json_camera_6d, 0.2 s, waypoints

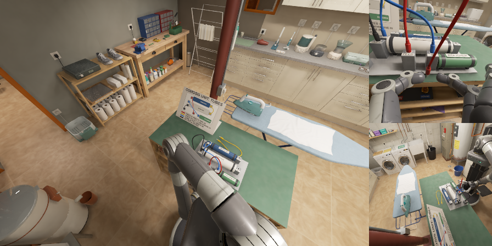R 188 380 926, 65 -32 69, 74 47 -48, 24, tips 0 -25 158, 30 124 157, 0 23 160, -30 125 157. Base. Camera 996, 0 -65 -76
{"arm": {"position": [0.188, 0.380, 0.926], "rotation": [0.167, -0.825, -0.540, 0.743, 0.465, -0.481], "gripper": 0.024, "thumb": [0.000, -0.025, 0.158], "index": [0.030, 0.124, 0.157], "middle": [0.000, 0.023, 0.160], "ring": [-0.030, 0.125, 0.157]}, "base": [0.000, 0.000, 0.000]}

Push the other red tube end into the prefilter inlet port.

{"arm": {"position": [0.188, 0.381, 0.927], "rotation": [0.167, -0.828, -0.535, 0.746, 0.461, -0.481], "gripper": 0.024, "thumb": [0.000, -0.024, 0.158], "index": [0.030, 0.124, 0.157], "middle": [0.000, 0.024, 0.160], "ring": [-0.030, 0.125, 0.157]}, "base": [0.000, 0.000, 0.000]}
